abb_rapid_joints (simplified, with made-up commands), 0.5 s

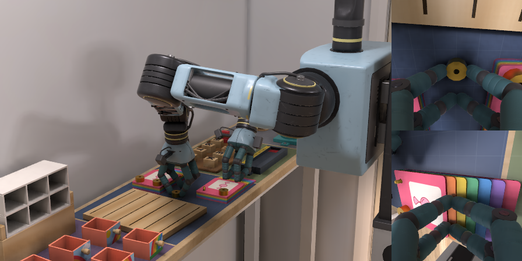R joints 65 67 -88 121 -87 51 -44, 379 -130 842, 1 54 -84, 1 -84 -54, 0, tips 19 -10 131, 19 1 126, -19 -2 126, -19 -15 130. L joints 98 10 -120 83 -75 59 67, 473 -6 837, 0 -9 -100, 100 0 0, 19, tips 18 17 130, 19 -18 131, -19 -6 127, -19 6 127. Torso joints 672. Base. Camera -336 1298 1455, 48 -83 -29, -87 -50 -1
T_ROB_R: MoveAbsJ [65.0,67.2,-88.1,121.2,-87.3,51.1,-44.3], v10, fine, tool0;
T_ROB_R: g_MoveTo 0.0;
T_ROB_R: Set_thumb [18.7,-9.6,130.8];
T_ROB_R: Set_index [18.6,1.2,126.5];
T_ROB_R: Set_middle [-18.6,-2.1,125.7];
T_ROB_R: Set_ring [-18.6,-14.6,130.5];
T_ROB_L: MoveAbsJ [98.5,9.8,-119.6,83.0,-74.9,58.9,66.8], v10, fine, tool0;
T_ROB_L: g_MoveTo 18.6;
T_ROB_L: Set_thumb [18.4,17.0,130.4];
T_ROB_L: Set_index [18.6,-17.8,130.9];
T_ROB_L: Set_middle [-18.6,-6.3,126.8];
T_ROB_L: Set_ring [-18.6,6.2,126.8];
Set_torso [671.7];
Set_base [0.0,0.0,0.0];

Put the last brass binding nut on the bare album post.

T_ROB_R: MoveAbsJ [64.6,66.5,-88.6,120.5,-88.0,51.1,-44.2], v10, fine, tool0;
T_ROB_R: Set_thumb [18.7,-4.6,128.9];
T_ROB_R: Set_index [18.6,3.0,127.8];
T_ROB_R: Set_middle [-18.6,1.2,127.3];
T_ROB_R: Set_ring [-18.6,-6.9,127.7];
T_ROB_L: MoveAbsJ [105.9,9.1,-120.2,88.4,-72.9,59.3,102.7], v80, fine, tool0;
T_ROB_L: g_MoveTo 4.0;
T_ROB_L: Set_thumb [18.4,5.3,126.4];
T_ROB_L: Set_index [18.6,1.1,123.8];
T_ROB_L: Set_middle [-18.6,-1.3,124.8];
T_ROB_L: Set_ring [-18.6,1.3,124.7];
